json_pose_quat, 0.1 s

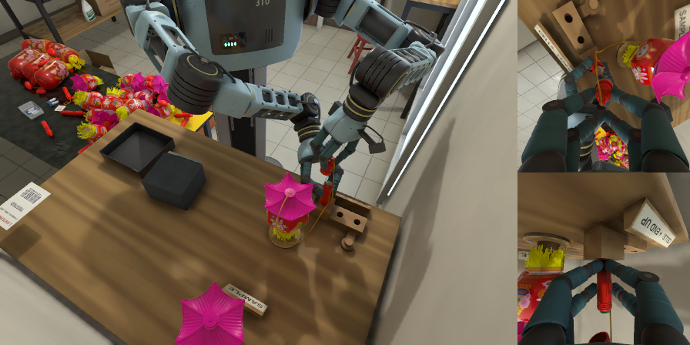R 488 95 874, 89 -3 -45, 4 100 0, 1, tips 19 -8 131, 19 9 130, -19 15 131, -19 -14 130. L 461 90 967, -3 -30 -95, 30 -91 28, 13, tips 19 14 129, 19 -15 131, -19 -4 131, -19 5 131. Base. Camera 849 -162 1465, -61 15 -78, 26 97 -1
{"right": {"position": [0.488, 0.095, 0.874], "rotation": [0.526, 0.015, 0.850, -0.011], "gripper": 0.001, "thumb": [0.019, -0.008, 0.131], "index": [0.019, 0.009, 0.130], "middle": [-0.019, 0.015, 0.131], "ring": [-0.019, -0.014, 0.130]}, "left": {"position": [0.461, 0.090, 0.967], "rotation": [0.148, 0.977, 0.147, -0.039], "gripper": 0.013, "thumb": [0.019, 0.014, 0.129], "index": [0.019, -0.015, 0.131], "middle": [-0.019, -0.004, 0.131], "ring": [-0.019, 0.005, 0.131]}, "base": [0.000, 0.000, 0.000]}

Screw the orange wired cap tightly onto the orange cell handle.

{"right": {"position": [0.490, 0.095, 0.873], "rotation": [0.529, 0.016, 0.848, -0.009], "gripper": 0.000, "thumb": [0.019, 0.024, 0.108], "index": [0.019, -0.035, 0.088], "middle": [-0.019, -0.031, 0.092], "ring": [-0.019, 0.028, 0.097]}, "left": {"position": [0.464, 0.092, 0.964], "rotation": [0.144, 0.978, 0.147, -0.037], "gripper": 0.000, "thumb": [0.019, -0.014, 0.113], "index": [0.019, 0.030, 0.091], "middle": [-0.019, 0.040, 0.086], "ring": [-0.019, -0.039, 0.086]}}
